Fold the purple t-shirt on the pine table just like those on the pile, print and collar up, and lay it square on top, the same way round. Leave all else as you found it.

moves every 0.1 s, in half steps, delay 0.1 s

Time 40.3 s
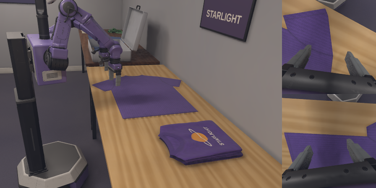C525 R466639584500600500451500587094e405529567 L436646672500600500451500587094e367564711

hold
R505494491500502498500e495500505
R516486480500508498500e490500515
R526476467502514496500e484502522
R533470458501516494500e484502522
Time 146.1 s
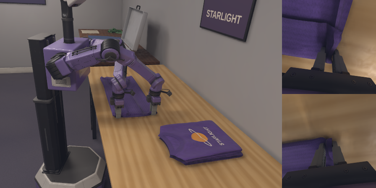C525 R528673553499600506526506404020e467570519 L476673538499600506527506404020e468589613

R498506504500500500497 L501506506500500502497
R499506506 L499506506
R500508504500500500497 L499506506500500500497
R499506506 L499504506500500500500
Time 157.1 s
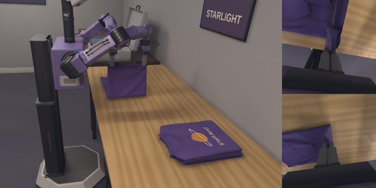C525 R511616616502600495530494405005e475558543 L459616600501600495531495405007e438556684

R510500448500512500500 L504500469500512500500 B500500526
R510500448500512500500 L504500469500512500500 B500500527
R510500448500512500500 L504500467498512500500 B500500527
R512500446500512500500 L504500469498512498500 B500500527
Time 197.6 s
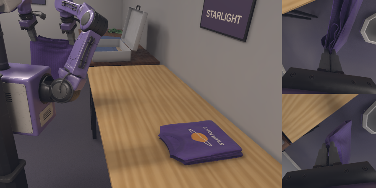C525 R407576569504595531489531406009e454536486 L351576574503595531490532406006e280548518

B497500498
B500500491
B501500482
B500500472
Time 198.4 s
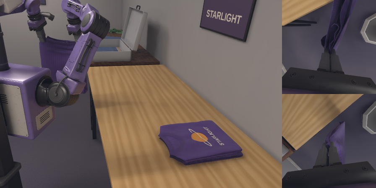C525 R421577562507595530478531408009e458536474 L367576574507595531479531407006e288548524

R502500500 B500500435
L502498498 B500500429
B500500424
R502498498500502500500 L502498498500502500500 B500500420
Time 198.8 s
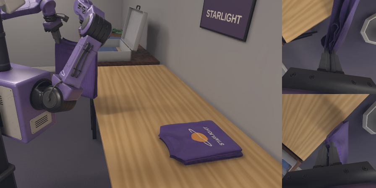C525 R442577550513595528462531413009e461536458 L390576572512595529462531413006e303548536

B500500416
B500500413
L500500498 B500500411
B500500410
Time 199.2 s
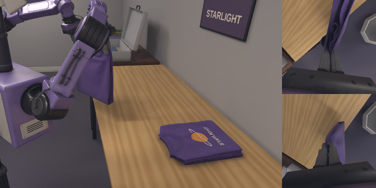C525 R462577532518595525444531423009e461536436 L416576565518595525445531423006e325548548

B500500409
R500500498 L500498498 B500500410
B500500412
B500500414
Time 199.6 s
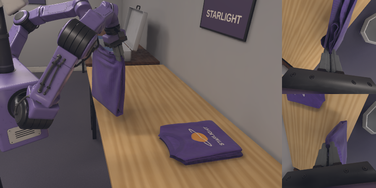C525 R482577502524595519425531441009e456536412 L447576545524595519425531441006e352548555

B500500417
B500500421
B500500426
B500500432
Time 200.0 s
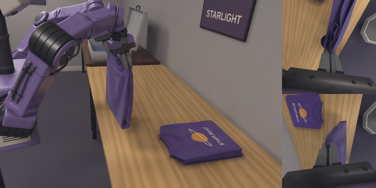C525 R492577474528595513414531460008e446536392 L468576524528595513414531460006e378548555

B500500438
L498500502 B500500445
R498498502 B500500452
B500500460
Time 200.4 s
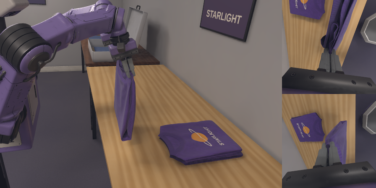C525 R495577452530595508408531475008e435536378 L479576506530595508408531475006e397548551

L498498502 B500500468
B500500476
B500500485
R498500504 L498500504 B501500493
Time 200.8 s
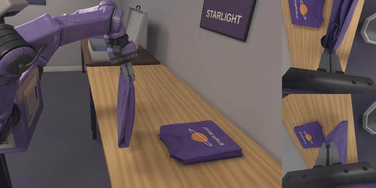C525 R495577441530595505406531483008e428536372 L484576496531595506407531483006e407548548

B506500499
L498500504 B517500500
B531500501
B543500501
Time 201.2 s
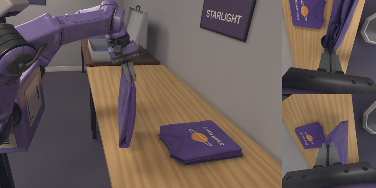C525 R497576441531595505407532484008e430535372 L487576496531595505407532483006e411548548

B553500501
B561500500
R502500500 B567500500
L500500500 B570500501
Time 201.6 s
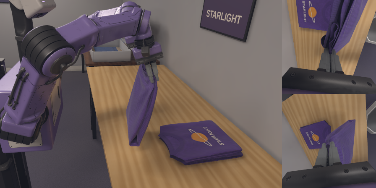C525 R520577445530595505406531484008e449535376 L509576500531595505407531483006e430548551

B570500501
B567500500
B561500500
B554500500
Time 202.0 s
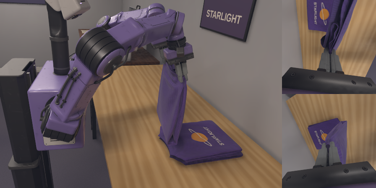C525 R544577450530595505406531483008e477535381 L534577505531595505406531483006e457548557

B544500501
B532500500
B519500500
hold
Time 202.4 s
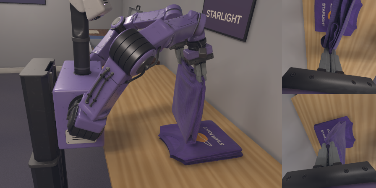C525 R564577454530595505406530483008e495535384 L554577509530595505406531483006e475548560

hold
hold
hold
hold
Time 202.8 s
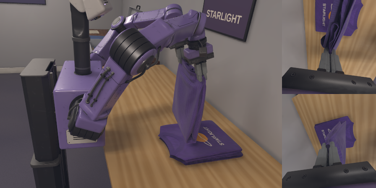C525 R563576454531595505406531483008e497535385 L553576509531595506407531483006e477548560

hold
hold
hold
hold
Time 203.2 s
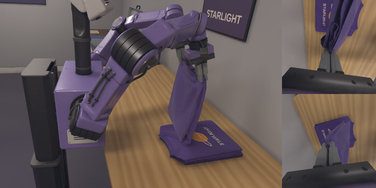C525 R564577454530595505406531483008e497535385 L554576509531595505407531483006e477548560

hold
hold
hold
hold
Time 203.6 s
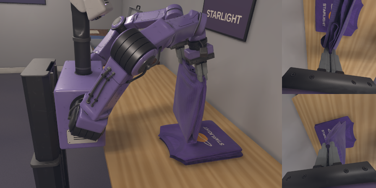C525 R564577454530595505406531483008e497535385 L554576509531595505407531483006e477548560

hold
hold
hold
hold
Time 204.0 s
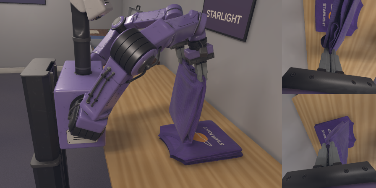C525 R564577454530595505406531483008e497535385 L554576509531595506407531483006e477548560

hold
hold
hold
hold
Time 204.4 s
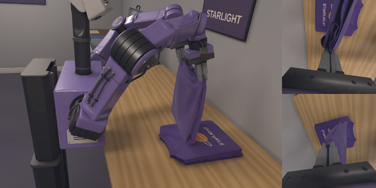C525 R564577454530595505406531483008e497535385 L554576509531595506407531483006e477548560

hold
hold
hold
hold
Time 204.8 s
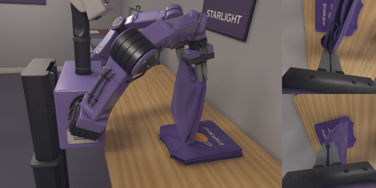C525 R564577454530595505406531483008e497535385 L554576509531595506407531483006e477548560

hold
hold
R519500504502498496500 L517500504502500496500
R537500506501496494500 L533502506501498494500
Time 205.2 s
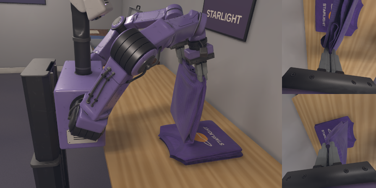C525 R564577454530595505406531483008e497535385 L554576509531595506407531483006e477548560

R552500510503496490500 L548502511503496492500
R555500510503498490500 L552504510503496490500
R555502510503498488500 L550502510503498490500
R552502510503498488497 L545502509503498488500
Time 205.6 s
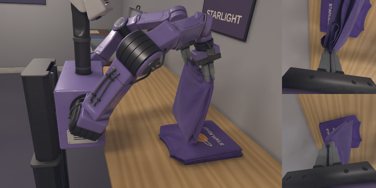C525 R573577455535593507409536481008e500537387 L562577510535593508409536481006e480548558

R550502510503498488497 L543500509503498490500
R550502510503498490497 L545502509503498490500
R549502508503498490497 L545502509503498490500
R549504508503498490497 L545504509503498490500
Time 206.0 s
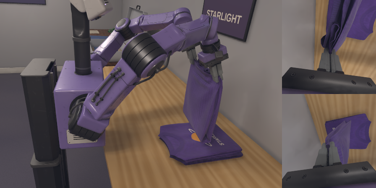C525 R582577457541591509411542480008e504539389 L570577512541591509411542481006e483549557

R547504509503498490497e523516509 L541504509501498490500
R545504509503498490497 L539504508501498490500
R543504509503498490497 L539504508501498490500
R543504509503500490497 L541504507503500490500
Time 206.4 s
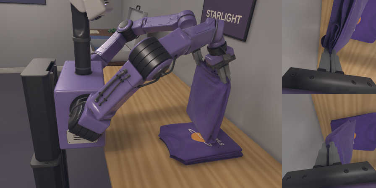C525 R590578459546588511414547480008e508541392 L577578513546588511414547479006e486551555

R543502509503500492497 L539504510503500492500
R541504509503500492497 L537506508503498492500
R541504509501498492497 L537506508503498492500
R541506507501498492497 L537506508503498492500
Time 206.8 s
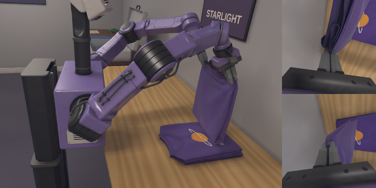C525 R598579460550586512417551480008e511543394 L584579515550586512417551479006e489553553

R541506507503498492497 L537506508503498492500
R539508508503498492497 L535508508503498492500
R539508508503498490497 L535508506501498490500
R537508508501498492497 L535508508501498492500
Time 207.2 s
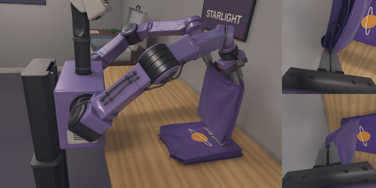C525 R605581462553583514419555479008e514546397 L591581516553583514419555479006e491554551

R537508508501500492497 L535508508501500492500
R537510508503500492497 L535508508503500492500
R537512508503500492500 L533512506503500492500
R537512506503498492500 L531512506503498492500
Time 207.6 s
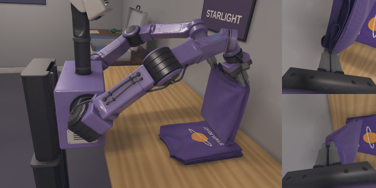C525 R612583463557581515422559479008e517549400 L597583518557581515422559479006e494557549

R535510506501498492497 L531512504
R533510506501498492500 L531512506501498494500
R533512508 L531512506501498494500
R533514508503500494500 L529512507503498492500
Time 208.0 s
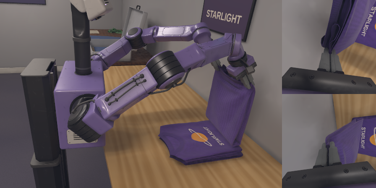C525 R618585464560578517425562479008e519552403 L603585519560579517424562479006e497559547

R531514508503498494500 L529512505
R529512505503498492500e515520504 L527512505503500494500
R518506502e512516501 L519506504
Re506508499
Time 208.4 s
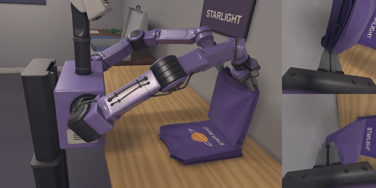C525 R624587466562576518427565479008e522555405 L608587520562576518427565479006e499561545

R502498500500500498497 L500498500500500498500
hold
R498498500 L498498500
L500498500500498498500
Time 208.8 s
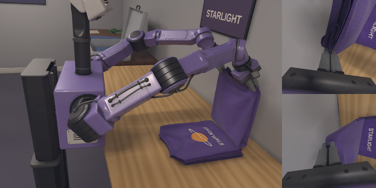C525 R624588466563575518428566479008e523557405 L608587520563576518427565479006e499562545

hold
hold
hold
hold
